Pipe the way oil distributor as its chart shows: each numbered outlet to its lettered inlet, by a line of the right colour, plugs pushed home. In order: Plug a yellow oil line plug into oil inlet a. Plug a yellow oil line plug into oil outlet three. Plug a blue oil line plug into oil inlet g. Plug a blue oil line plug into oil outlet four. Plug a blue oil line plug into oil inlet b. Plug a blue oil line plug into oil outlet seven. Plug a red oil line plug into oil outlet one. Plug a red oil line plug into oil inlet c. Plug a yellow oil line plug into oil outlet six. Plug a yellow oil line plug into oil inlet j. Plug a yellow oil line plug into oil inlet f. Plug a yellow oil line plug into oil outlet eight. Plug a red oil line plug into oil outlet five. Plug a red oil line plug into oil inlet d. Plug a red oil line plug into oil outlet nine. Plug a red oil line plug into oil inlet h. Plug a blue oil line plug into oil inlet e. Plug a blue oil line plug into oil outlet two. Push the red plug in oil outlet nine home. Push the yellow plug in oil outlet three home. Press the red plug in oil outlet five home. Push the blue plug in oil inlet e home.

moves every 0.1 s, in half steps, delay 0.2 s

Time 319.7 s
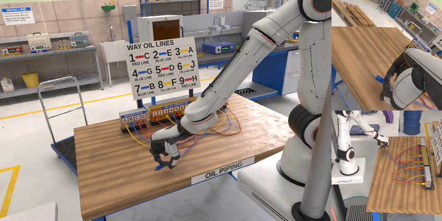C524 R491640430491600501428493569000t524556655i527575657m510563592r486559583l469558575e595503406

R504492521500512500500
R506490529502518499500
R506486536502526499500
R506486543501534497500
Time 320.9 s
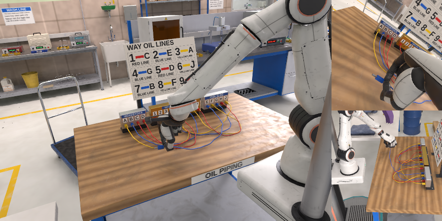C524 R495633455496600504481496598000t524556655i527575657m510564590r485561580l469559573e587505409

R509490551501538497500
R509492551501538497500
R507492552501536497500
R507492552499536498500
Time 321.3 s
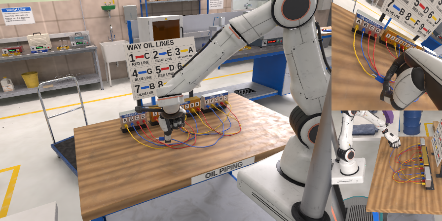C524 R497630466499600504511497599000t524556655i527575657m510564590r485561580l469559573e580507413

R507494552499538498500
R508496554501538497500
R508498554499538498500
R507500552499538498500
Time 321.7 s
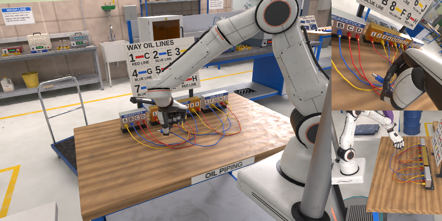C524 R498629478501600502539498592000t524556655i527575657m510564590r485561580l469559573e572511418

R504502552499536498500
R503504553499536498500
R503506553499536498500
R500508552498538501500
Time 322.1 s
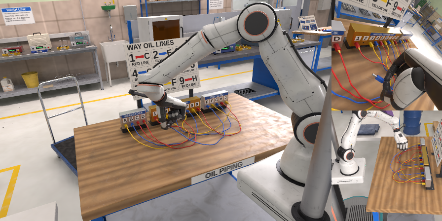C524 R499630489502600500564499577000t524556655i527575657m510564590r485561580l469559573e563518426

R496510550498538501500
R494510551498536501500
R490514556500532500500
R485520562500526500500
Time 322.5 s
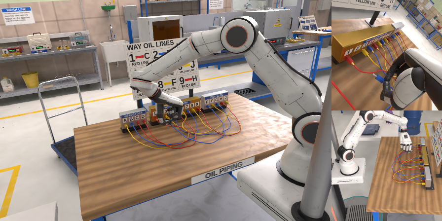C524 R498632501502600498584500555000t524556655i527575657m510564590r485561580l469559573e555528436

R485522555498516501500
R490516540
R495506522501500502500
R497502511
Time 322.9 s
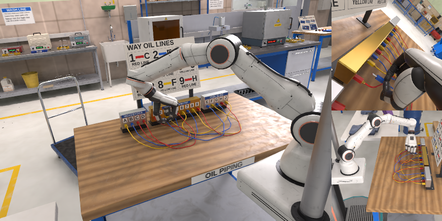C524 R494636513502600496592500540000t524556655i527575657m510564590r485561580l469559573e548541445

hold
hold
hold
hold
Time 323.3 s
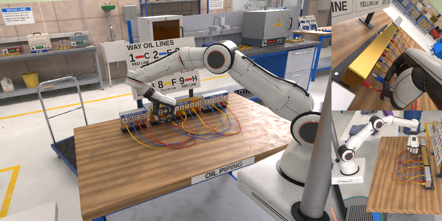C524 R493637515502600496592500540000t524556655i527575657m510564590r485561580l469559573e548543446

hold
R503498498
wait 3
R501498502
R498498508
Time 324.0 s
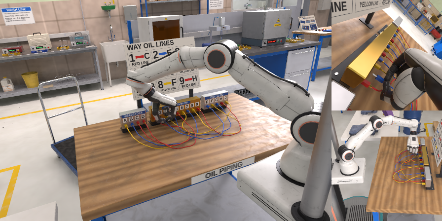C524 R493637515501600496592500540000t524556655i527575657m510564590r485561580l469559573e548542446

R496498517
R496498519
R495498515
R496498509
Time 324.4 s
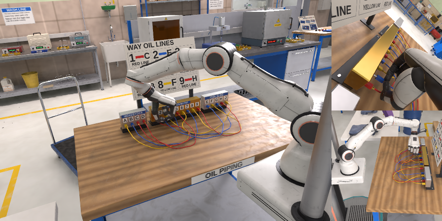C524 R492637518502600496592500540000t524556655i527575657m510564590r485561580l469559573e547545448

hold
hold
hold
R502498503
R500498507
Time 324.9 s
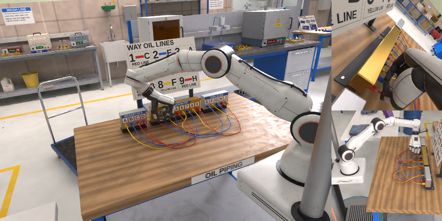C524 R492637519501600496592500540000t524556655i527575657m510564590r485561580l469559573e546547448

R499498510
R499498513
R497498514
R496496517
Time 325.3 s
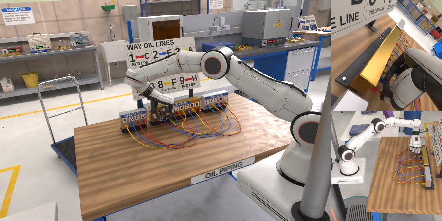C524 R491637521502600496592500540000t524556655i527575657m510564590r485561580l469559573e545549449

R498496515
R499496513
hold
R501500509
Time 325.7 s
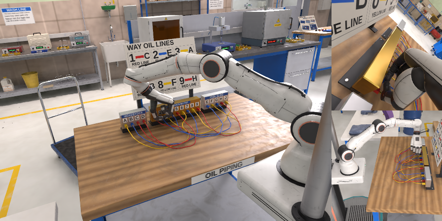C524 R490637522502600496592500540000t523556655i527575657m510564590r485561580l469559573e545551450

R501500509
hold
hold
Rt503509495m500500499r500500499
Rt501504498i500496498
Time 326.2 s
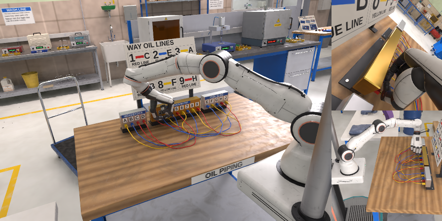C524 R490637523502600497592500540000t523556655i527575657m510564590r485561580l469559572e544552450

Rt500499500i500501500m500500501r500500501
Rm500500501r500500501
Rt500498500i500502500
Rt500497500i500503500
Rt500496500i500505500
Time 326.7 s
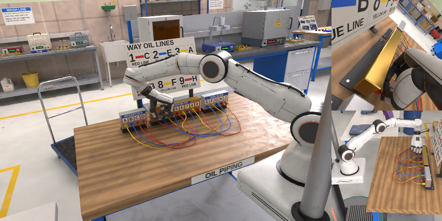C524 R490637523501600497592500540000t523555655i526576657m510564590r486561581l469559572e544552451

Rt501495500i499509500m500498507r500497504l501498505
Rt501497499i499509500m499500506r500496505l500498504
Ri499509500m499500507r500496506l501497508
Rt501500499i499507501m499501505r500499508l500500505
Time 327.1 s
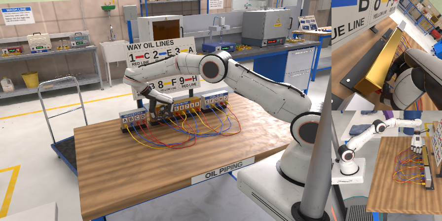C524 R489637523502600497592500540001t523550655i526582656m509563595r486558584l469558576e544552450

R507502500t501500500r500501505l500501504
R507502496i499504502m500500503r500501505l501500502
R510498486i499503503m500500503l501500502
R514492477m500500503
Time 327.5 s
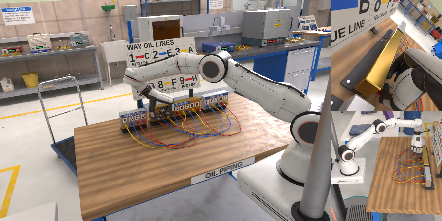C524 R490636523502600497592500540004t524549655i526586655m509563600r486557591l469557582e545552451

R520470464i499501502m500500503l500499501
R522444453i500497500l500499501
R520440457i501496499m500499502
R514456470i501496499l501499501
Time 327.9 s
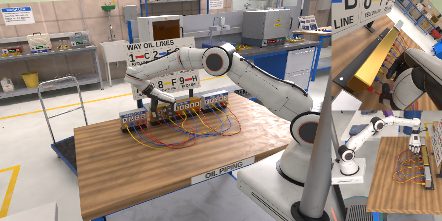C524 R493631516501600497592500540005t524549655i525588658m509563603r486557593l469556584e549541446

R509476485m500499502
hold
hold
hold
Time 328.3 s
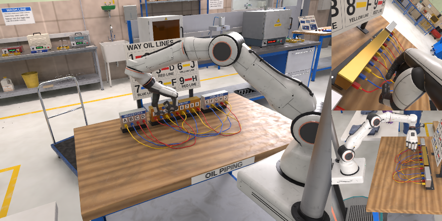C524 R495624512501600497592500540002t524550655i526585657m509562605r486557594l470555584e551536443

R508488495t500498500i500501500
R517476489t500493500i499506499
R530456481t499487501i498512499
R541440474t499484501i498515501
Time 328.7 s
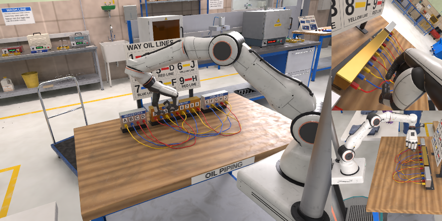C524 R496622511501600496592500540006t524547655i526586657m509562606r486557594l470555584e553534442

R551422468t496483510i497513508
R558414464t495489510i498507508
R558412461t496496506i498505507
R558414461t498499502i499504504
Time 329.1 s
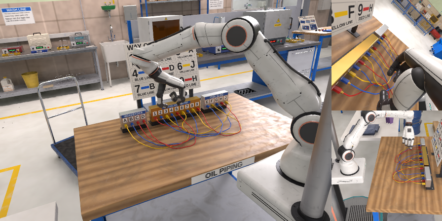C524 R506607505500600497591501540034t521527663i522604663m509562606r486557594l470555584e564521435

R558414461t500500501
R559412463
R559412463t502499500
R559412463t502499500
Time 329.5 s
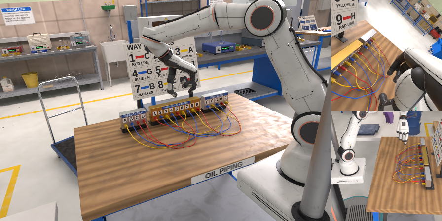C524 R519588496500600497591501540037t519527666i521608667m509562606r486557594l470555584e578510426

R553422464
R546432468
R532452480
R519474488
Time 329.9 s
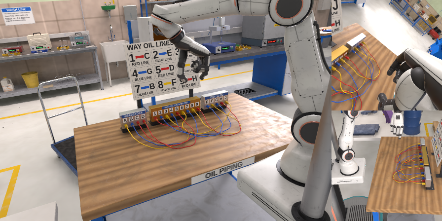C524 R530571489500600497591501540038t521526666i521608667m509562606r486557594l470555584e590505418

R510488494
hold
hold
hold
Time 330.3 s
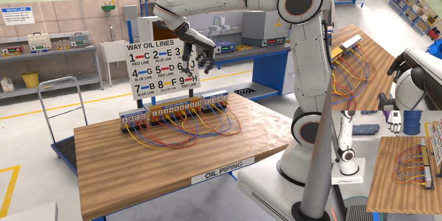C524 R532567487501600497592501540038t521526666i521608667m509562606r486557594l470555584e592504417

hold
R504508507t501503495i501497495
R506518517t502508489i502492489
R510536531t503512490i503488490
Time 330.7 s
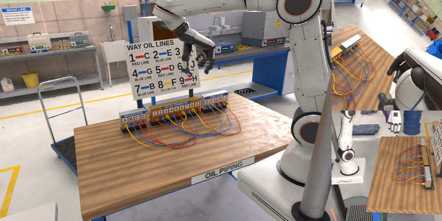C524 R532568487501600496592500540036t521527665i521606666m509562606r486557594l470555584e591504418

R515552543t502510494i502489495
R517568553500502500500t501507498i501491499
R519576564500502500500i501489500
R519582568t501502500i501495500
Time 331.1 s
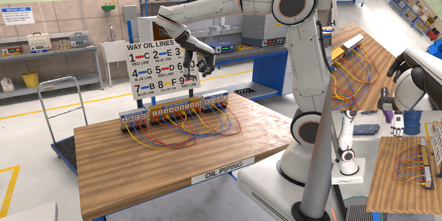C524 R535579496502600496592500540017t524539654i524593657m509562606r486557594l470555584e589506422

R521582567500500500500t501505501i501495500
R521582567t500502500i500499499
R521584567501500502500t499500499i500496498m500500499r500500499l500500499
R521584567501502502500t499500500i500498500m500501500r500500501l500500501
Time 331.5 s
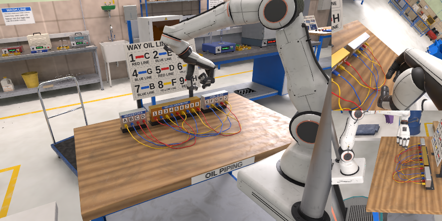C524 R539598512503600494592500539009t525544655i525586657m509562606r486557594l470555584e583510431

R518580566t500505500l500500501
R518580566501500502500i500499501m500500501r500500501
R517580568t500506500
R514570560503500501500t500502499i500496498m500500499r500500498l501500499
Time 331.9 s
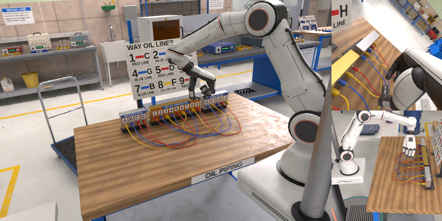C524 R542616526503600493592500538006t524547655i525585657m509562605r486557594l470555585e577516442

R509556551502500499500t500501500i500499500m499500500r500500499
R505536537t500500499i500498499m500500499
R501520523t500501501i500501501m500500501
R499506510i500501500
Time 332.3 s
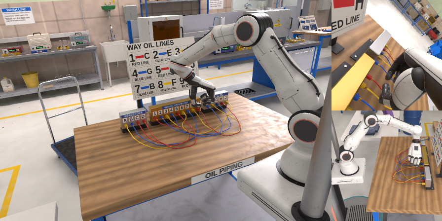C524 R544629538504600492592500538002t524549654i526583656m509562605r486557593l470555584e573524452

hold
hold
hold
R501506502
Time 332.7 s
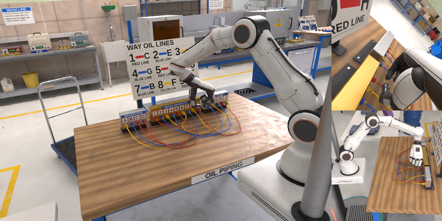C524 R544630539503600493592500538002t524550655i526584656m509562606r486557593l470555584e573525453

R500512504
R499520506
R497524507501500502500
R497520507
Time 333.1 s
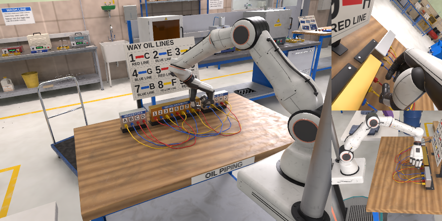C524 R543633540503600493592500538002t524550655i526584656m509562606r486557593l470555584e572527454

R499514506
R500506504
R501502502
hold
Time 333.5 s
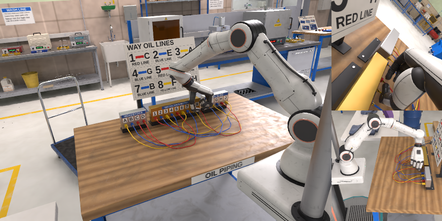C524 R542637542503600493592500538002t524550655i526584656m509562606r486557593l470555584e571529456

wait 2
Rt500505499i500495500
hold
Rt500505500i500495500
Rt500503500i501495500
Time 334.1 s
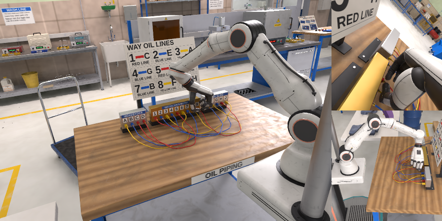C524 R542637542503600493592500538000t524553654i526581657m509562605r486557593l470555584e571529456

Rt500503500i501495500
Rt500503500i501495500
Rt500499500i500499500
Rt500501499i500497498m500500499
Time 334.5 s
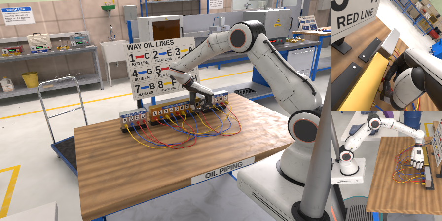C524 R542637542503600493592500538000t524557655i527576657m509561605r486557593l470555584e571529456

Rt501504497i501495496m500500496r500501496l500501497
Rt501505498i501495497m500499495r500500496l500500496
Rt501506498i501494497m500500495r500500496l501500496
Rm500500495r500500496l501501497
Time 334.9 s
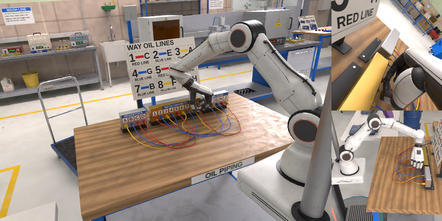C524 R542637542503600493592500538000t524556654i527576657m509561602r486557590l470556582e571529456

R499498503t501507497i501493496m500500495r500500496l501501497
R498498508i501492496m500500496r500501496l500501497
R497498511t502508496m500500496r500501496l500501497
R495498515i502491495m500501496l500501497
